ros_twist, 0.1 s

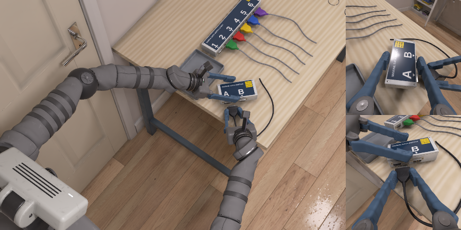R 745 -11 23, 56 66 -50, 76 -65 -1, 29. L 811 48 46, 65 -57 -50, -66 -75 0, 69. Camera 56 -461 1588, 31 35 -89, 66 -74 -6

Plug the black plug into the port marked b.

right_twist: {linear: {x: 0.085, y: -0.051, z: 0.002}, angular: {x: 0.01, y: 0.01, z: 0.03}}
right_gripper: {position: 0.020}
left_twist: {linear: {x: 0.000, y: 0.000, z: 0.000}, angular: {x: 0.00, y: 0.00, z: 0.00}}
left_gripper: {position: 0.059}
